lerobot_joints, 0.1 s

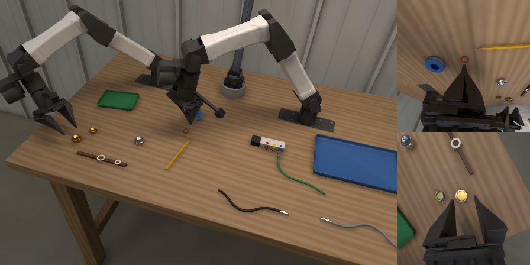R joints -30 47 64 78 61 72, 480 -409 851, 12 49 -87, 97 -26 -1, 44. L joints 57 36 71 66 78 -56, 297 -61 854, -11 -21 -97, 92 -40 -2, 0. Camera 1046 244 1541, -69 -26 -67, -37 93 3
{"right_j1.pos": -30.3, "right_j2.pos": 47.4, "right_j3.pos": 64.1, "right_j4.pos": 78.0, "right_j5.pos": 61.5, "right_j6.pos": 72.3, "right_grip.pos": 59, "left_j1.pos": 56.9, "left_j2.pos": 36.3, "left_j3.pos": 70.7, "left_j4.pos": 66.3, "left_j5.pos": 78.3, "left_j6.pos": -55.8, "left_grip.pos": 0}

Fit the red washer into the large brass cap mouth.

{"right_j1.pos": -30.3, "right_j2.pos": 47.2, "right_j3.pos": 66.3, "right_j4.pos": 76.1, "right_j5.pos": 61.3, "right_j6.pos": 72.5, "right_grip.pos": 59, "left_j1.pos": 57.2, "left_j2.pos": 36.8, "left_j3.pos": 71.2, "left_j4.pos": 65.0, "left_j5.pos": 78.1, "left_j6.pos": -55.7, "left_grip.pos": 0}
